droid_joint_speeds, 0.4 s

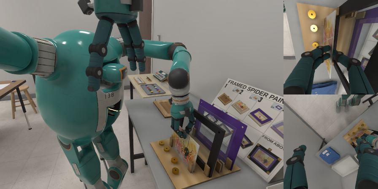R joints 95 81 -47 107 115 -115 -33, 370 -286 1195, 0 0 -100, 0 100 0, 126, tips 0 -75 146, 12 74 147, -12 74 147. L joints 91 28 -82 90 -103 86 126, 462 13 890, 15 14 -98, 71 68 21, 0, tips 0 8 145, 12 -8 147, -12 -8 147. Torso joints 484. Base. Camera 536 -536 1264, -40 84 -37, 90 43 -1

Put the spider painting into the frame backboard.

[0.00, 0.00, 0.00, 0.00, 0.00, 0.00, 0.00, 0.00, 0.000, 0.000, 0.000, 0.000, 0.000, 0.000, 0.000, 0.000, 0.000, 0.02, 0.01, 0.02, 0.02, 0.02, 0.03, 0.01, 1.00, 0.000, -0.004, -0.002, 0.000, 0.004, -0.003, 0.000, 0.004, -0.001, 0.000, 0.000, 0.000, 0.000]
